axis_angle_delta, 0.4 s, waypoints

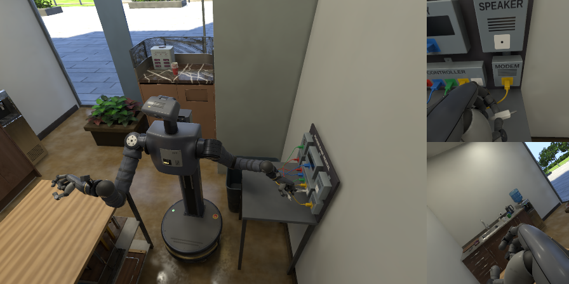R 505 -374 449, 63 -76 -16, -73 -65 23, 17, tips 17 24 106, 17 69 107, 6 43 74, -10 41 66, -21 39 60. L 127 674 118, 49 20 -85, 39 -92 0, 2, tips 18 -34 106, 19 -56 108, 6 -45 62, -11 -43 56, -22 -42 51. Base. Camera 932 411 1142, -76 -16 -63, -18 98 -3

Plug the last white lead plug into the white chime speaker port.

right position: 0.0 0.0 0.0; gripper: 1.7; thumb: -0.1 0.1 0.0; index: -0.1 0.0 0.0; middle: 0.0 0.0 0.0; ring: 0.0 0.0 0.0; little: 0.0 0.0 0.0
left position: 0.3 2.8 2.9; rotation: 0.00 0.01 1.00 25.5; gripper: 0.0; thumb: 0.1 -0.8 -0.5; index: 0.3 1.1 -0.7; middle: 0.0 0.1 0.1; ring: 0.0 0.0 0.0; little: 0.0 0.0 0.0
base: 0.0 0.0 0.0
